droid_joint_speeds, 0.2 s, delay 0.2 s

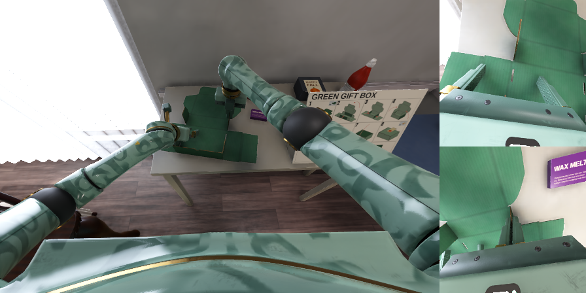R joints 68 -6 -47 36 69 -105 76, 602 -53 54, 0 0 -100, -20 -98 0, 3. L joints 36 29 -54 96 30 -69 63, 557 142 17, 64 -13 -76, -21 -98 0, 110. Torso joints 294. Base. Camera 148 -2 583, 50 -1 -87, -2 -100 0

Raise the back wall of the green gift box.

[-0.26, 0.20, -0.05, 0.74, -0.05, -0.24, 0.38, 0.96, 0.00, 0.00, 0.00, 0.01, 0.00, -0.01, 0.00, 0.00, 0.000, 0.000, 0.000, 0.00]
